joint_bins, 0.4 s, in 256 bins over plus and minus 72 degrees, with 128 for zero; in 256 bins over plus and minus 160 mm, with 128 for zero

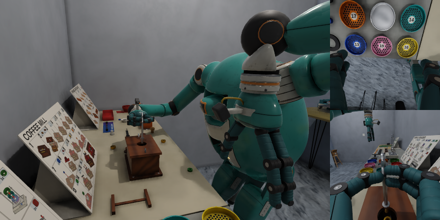R joints 31 48 -15 107 135 -58 9, 420 -93 201, 1 100 4, 100 -1 2, 1, tips 0 -11 129, 12 7 130, -12 7 130. L joints 91 123 -66 132 -69 83 -58, 312 404 251, 0 0 -100, 0 -100 0, 126, tips 0 75 145, 12 -74 147, -12 -74 147. Torso joints 429. Base. Camera 553 665 442, -28 -93 -24, -96 29 2

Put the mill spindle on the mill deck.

130 132 124 129 122 130 132 0 128 128 128 128 128 128 128 128 128 128 128 128 128 128 128 128 255 128 128 128 128 128 128 128 128 128 128 128 128 128
